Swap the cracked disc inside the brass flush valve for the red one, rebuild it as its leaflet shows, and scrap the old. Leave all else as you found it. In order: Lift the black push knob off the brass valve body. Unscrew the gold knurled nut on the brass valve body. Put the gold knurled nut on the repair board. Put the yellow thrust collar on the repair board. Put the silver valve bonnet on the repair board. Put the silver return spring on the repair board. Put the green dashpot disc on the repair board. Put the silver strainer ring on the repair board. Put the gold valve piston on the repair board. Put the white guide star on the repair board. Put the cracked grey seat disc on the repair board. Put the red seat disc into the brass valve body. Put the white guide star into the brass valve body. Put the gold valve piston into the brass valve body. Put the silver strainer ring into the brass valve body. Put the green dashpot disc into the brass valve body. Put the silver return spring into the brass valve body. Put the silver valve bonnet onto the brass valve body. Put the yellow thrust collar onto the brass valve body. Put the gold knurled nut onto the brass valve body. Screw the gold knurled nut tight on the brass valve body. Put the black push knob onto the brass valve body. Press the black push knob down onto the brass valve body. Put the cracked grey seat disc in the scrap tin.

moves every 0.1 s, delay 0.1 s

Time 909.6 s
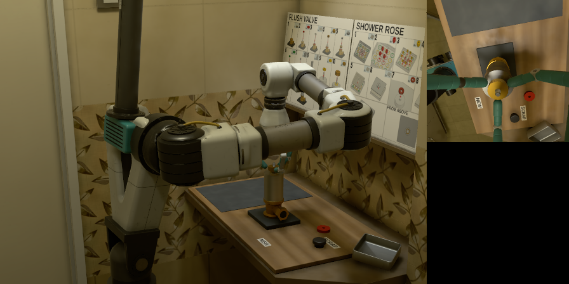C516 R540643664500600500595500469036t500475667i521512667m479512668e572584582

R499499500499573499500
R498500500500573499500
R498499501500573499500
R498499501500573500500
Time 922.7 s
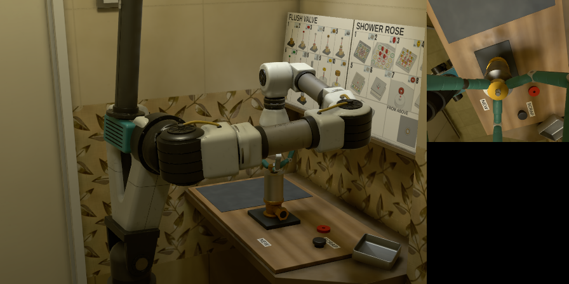C516 R540643664500600500590500455026t500481667i517510667m483509667e572584582

R499498501500427500500
R498498501500427500500
R498498501500426500500
R498497501500426500500
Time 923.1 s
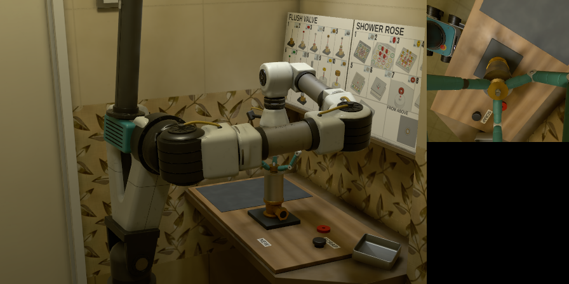C516 R540643664500600500589500546026t500481667i517510667m483509667e572585583

R498497500500426500500
R498496500500427500500
R498496500500431500500
R498496500499450500500
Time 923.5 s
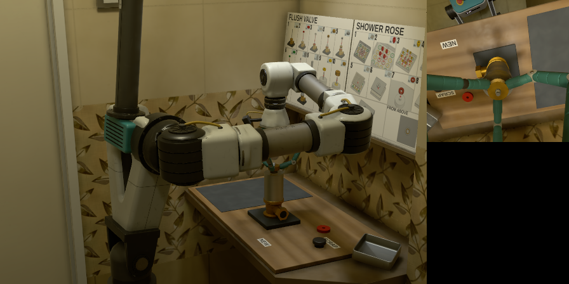C516 R540643664500600501525499597026t500481667i517510667m483509667e572587583

hold
R498496500500489499500
Re500495499
hold
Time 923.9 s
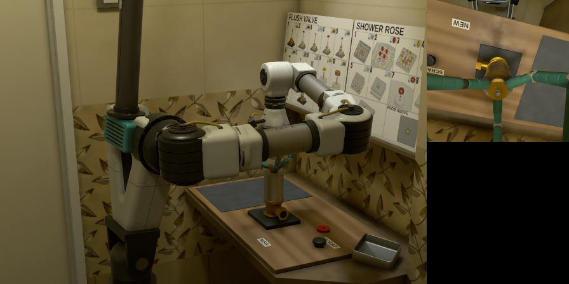C516 R540643664500600500491500600026t500481667i517510667m483509667e572587583

hold
hold
Rt500503498i495497497m505498497
Rt500501500i499500500m500500501
Rt500499500i501500500m499500500
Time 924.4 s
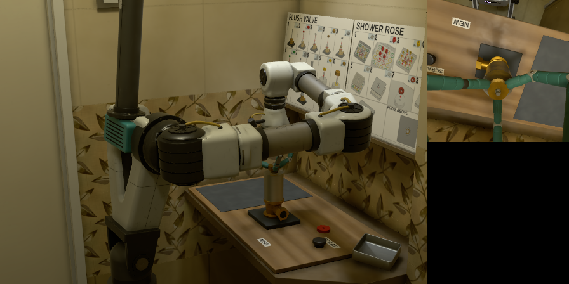C516 R540643664500600500491500600026t500481667i517510667m483509667e572586583

Rt500498500i502501500m499501500
Rt500498499m499501499
Rt500497499i502501499m498502499
Rt500498500i502501500
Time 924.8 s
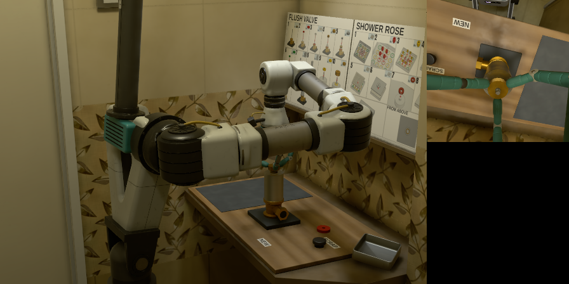C516 R540642664500600500491500600032t500478666i519511667m481511668e572586583

Rm498501500
R499500500500513500500t500499501
R499500500500535500500
R499500500500555500500
R498499500500567500500
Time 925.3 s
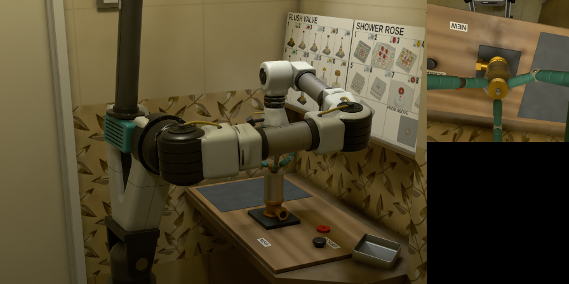C516 R540642664500600500505500600035t500476667i520512667m479512668e572586583

R498499501500571500500
R498499501500573500500
R499499501500573500500
R499499500500573500500
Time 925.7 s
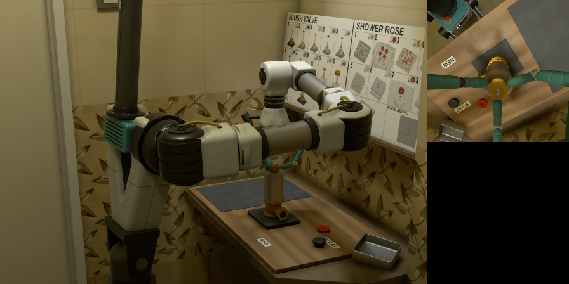C516 R540643664500600500574500567035t500476667i520512667m479512668e572585583

R499499500500573500500
R498499500500573500500
R498499500500573500500e500496499
R499499500500573500500
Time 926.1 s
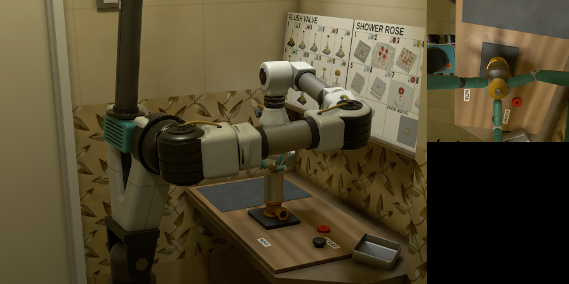C516 R540643664500600500600500490035t500476667i520512667m479512668e572584583

R499499500500574500500
R499500500500574500500
R498500500500573500500
R498500501500573500500e500494498
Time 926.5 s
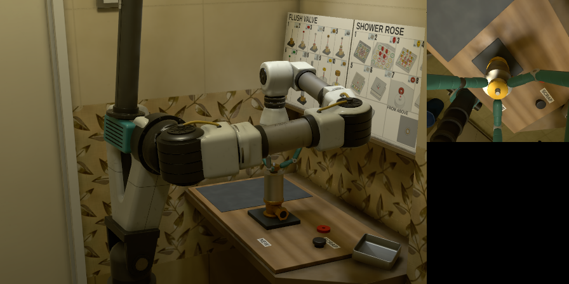C516 R540643664500600500559500419035t500476667i520512667m479512668e572583582

R498499501500573500500
R499499501500573500500
R499499500499573500500
R499500500499573500500
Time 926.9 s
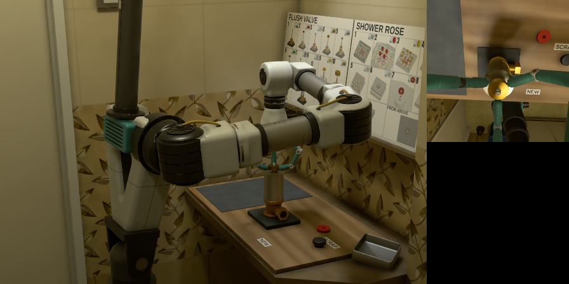C516 R539643664500600500480500402035t500476667i520512667m479512668e572581582

R499499500499573500500
R498499500500573500500
R498499500500573499500
R498499500500573500500
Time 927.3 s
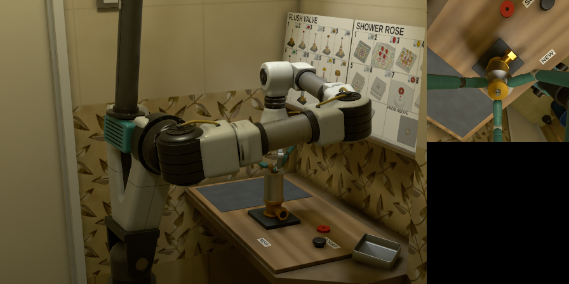C516 R540643664500600500414500449035t500476667i520512667m479512668e572579582

R499499500500573500500
R499499501500573500500
R499499500500573500500e499490498
R498499501500573500500
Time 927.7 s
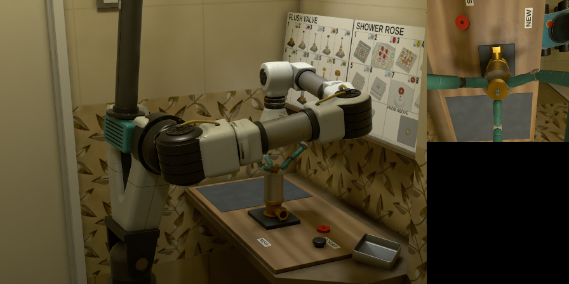C516 R540643664500600500405500530035t500476667i520512667m479512668e572578581

R498499500499561500500
R498499500500539500500
R499500500
hold
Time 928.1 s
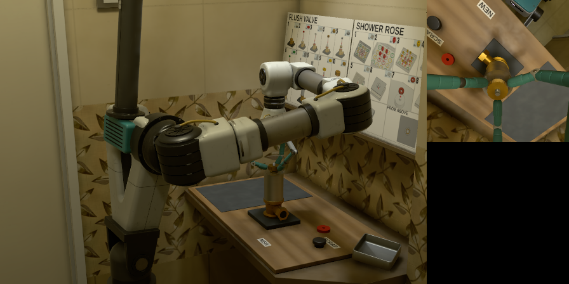C516 R540643664500600500447500585035t500476667i520512667m479512668e571574581

Rt500505500i496498500m505498500
hold
Rt500505500i496498500m505498500
Rt500501500i499500500m501500500
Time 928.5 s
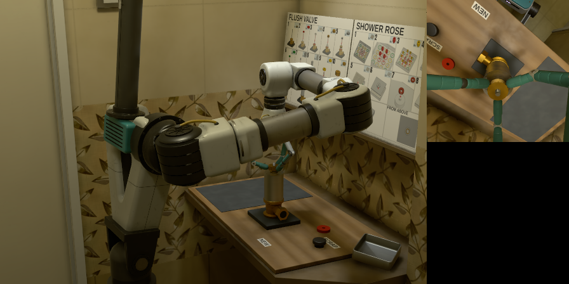C516 R540643664500600500452500588031t500479667i519511667m481511668e571574581

Rt500503498i496498498m504498498
Rt500506496i492495495m507495495
Rt500508495i490494494m510494494
hold
R499498501500488500500
R499498501500465500500t500506497i492496496m507495496
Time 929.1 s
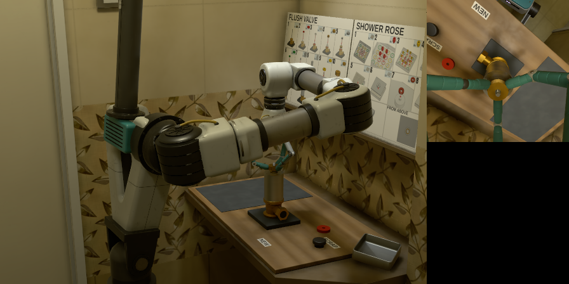C516 R540643664500600500451500587026t500481666i517510667m483510667e571574581

R499498501500445500500t500504498i494496497m506497497
R499498501500433500500t500505498
R498498501500429500500t500506497i493495496m508496496
R498498501500427500500t500507497i491495496
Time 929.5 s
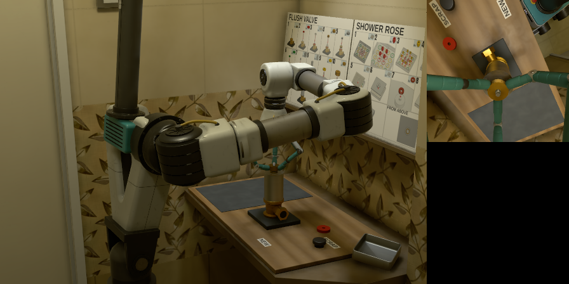C516 R540643664500600500421499562026t500481666i517510667m483510667e572576581

R498498501500427499500i491495495m509495495
R498498501500427499500
R498498501500427499500
R498498500500426500500
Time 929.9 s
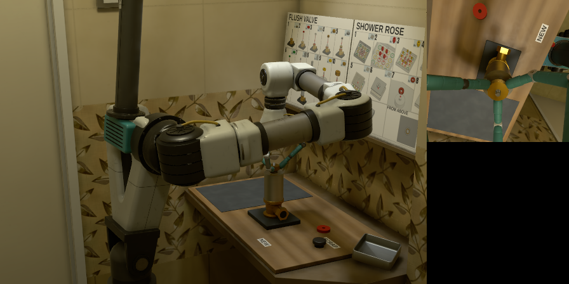C516 R540643664500600500404500474026t500481667i517510667m483510667e572579582

R498498500500426500500
R498498500500426500500
R498498500500427499500
R498498500500427499500
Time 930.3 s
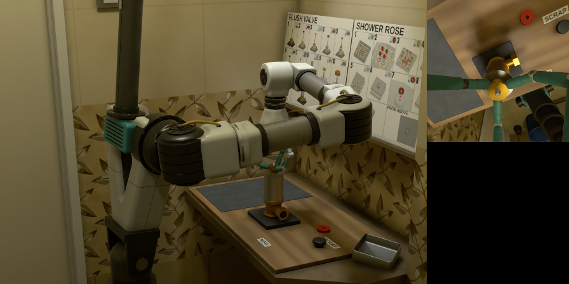C516 R540643664499600500446500416026t500481667i517510667m483510667e572581582

R498498500500427499500
R498498500500427500500e501502498
R498498500500427500500
R498498500500427500500
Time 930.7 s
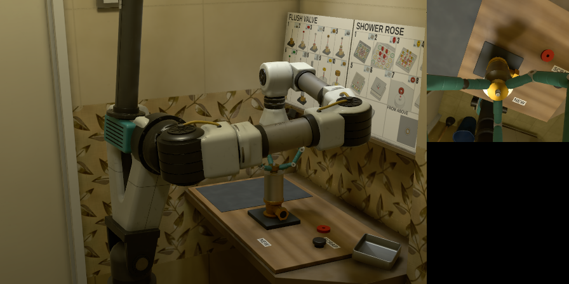C516 R540643664500600500537500407026t500481667i517510667m483510667e572583583

R498498500500427500500
R498498500500426500500
R499498500500426500500
R499498500500427500500
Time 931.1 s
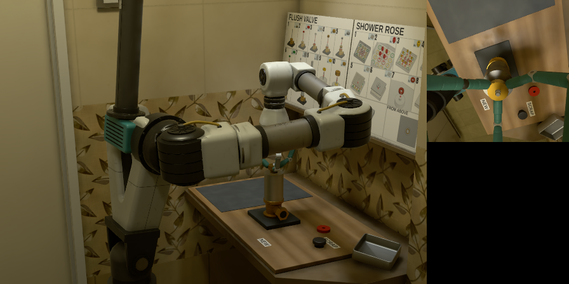C516 R540643664500600500589500455026t500481667i517510667m483510667e572583583

R499498500500427500500
R499498500500427500500
R499497500500427500500
R499497500500427500500
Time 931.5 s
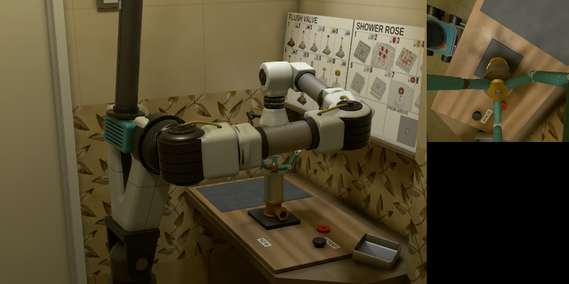C516 R540643664500600500589500546026t500481667i517510667m483510667e572585583

R499497500500427500500
R499496500500427500500
R499496500500439500500
R499496500500461500500
